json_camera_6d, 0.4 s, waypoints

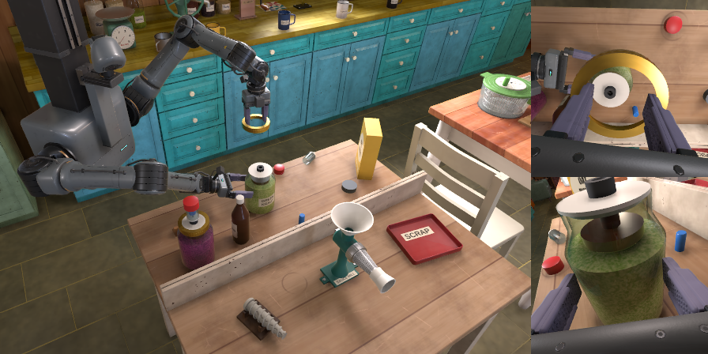R -76 37 1598, 93 4 37, 27 63 -73, 94. L -36 -218 1506, -2 76 64, 93 -22 29, 58. Base. Camera 1180, 2 -76 -64
{"right": {"position": [-0.076, 0.037, 1.598], "rotation": [0.266, -0.779, -0.568, 0.266, 0.625, -0.734], "gripper": 0.094}, "left": {"position": [-0.036, -0.218, 1.506], "rotation": [-0.359, -0.608, 0.708, 0.933, -0.215, 0.288], "gripper": 0.058}, "base": [0.000, 0.000, 0.000]}

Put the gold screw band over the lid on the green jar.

{"right": {"position": [-0.076, 0.037, 1.598], "rotation": [0.266, -0.779, -0.568, 0.263, 0.626, -0.734], "gripper": 0.094}, "left": {"position": [-0.046, -0.209, 1.489], "rotation": [-0.629, -0.511, 0.586, 0.777, -0.393, 0.491], "gripper": 0.062}, "base": [0.000, 0.000, 0.000]}
